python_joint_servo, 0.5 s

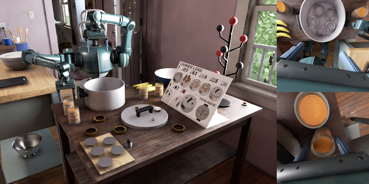R joints 116 50 -113 102 106 -85 44, 457 -245 72, -1 0 -100, 7 -100 0, 73. L joints 153 3 -112 71 -27 100 -120, 352 -22 349, 0 0 -100, 0 -100 0, 110. Torso joints 243. Base. Camera 1773 -188 638, -88 28 -39, 30 95 0
right.servo_j([2.028, 0.871, -1.976, 1.780, 1.854, -1.477, 0.764])
right.gripper.move(0.073)
left.servo_j([2.663, 0.058, -1.955, 1.244, -0.469, 1.738, -2.086])
left.gripper.move(0.110)
torso.move(0.243)
base.move(0.000, 0.000, 0.000)

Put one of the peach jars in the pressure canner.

right.servo_j([2.038, 0.870, -1.967, 1.776, 1.864, -1.492, 0.762])
right.gripper.move(0.053)
left.servo_j([2.664, 0.058, -1.955, 1.245, -0.469, 1.737, -2.085])
